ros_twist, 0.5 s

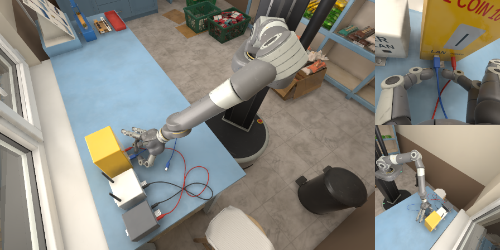R 726 -265 788, 50 -53 -68, -50 -82 27, 17, tips 0 -21 158, 30 119 162, 0 19 161, -30 124 157. Camera 896 117 1561, -46 -30 -84, -53 85 0

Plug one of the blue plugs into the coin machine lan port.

twist: {linear: {x: 0.000, y: 0.000, z: 0.000}, angular: {x: 0.00, y: 0.00, z: 0.00}}
gripper: {position: 0.000}
thumb: {thumb_x: 0.000, thumb_y: 0.010, thumb_z: -0.006}
index: {index_x: 0.000, index_y: -0.005, index_z: 0.005}
middle: {middle_x: 0.000, middle_y: -0.017, middle_z: -0.010}
ring: {ring_x: 0.000, ring_y: -0.008, ring_z: 0.007}
